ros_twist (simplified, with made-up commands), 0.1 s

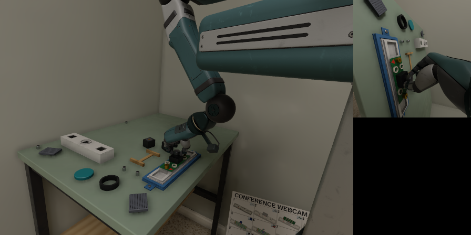R 347 62 858, 39 -33 -86, 66 75 0, 10, tips 15 28 125, 16 63 125, 6 44 74. Base. Camera -107 387 1133, 79 -55 -26, -55 -83 8

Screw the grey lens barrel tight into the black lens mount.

twist: {linear: {x: -0.002, y: -0.008, z: -0.005}, angular: {x: 0.84, y: 0.82, z: -1.29}}
gripper: {position: 0.000}
thumb: {thumb_x: 0.002, thumb_y: 0.017, thumb_z: -0.004}
index: {index_x: 0.000, index_y: -0.026, index_z: 0.000}
middle: {middle_x: 0.002, middle_y: -0.003, middle_z: -0.026}
cmd_vel: {linear: {x: 0.000, y: 0.000}, angular: {z: 0.00}}
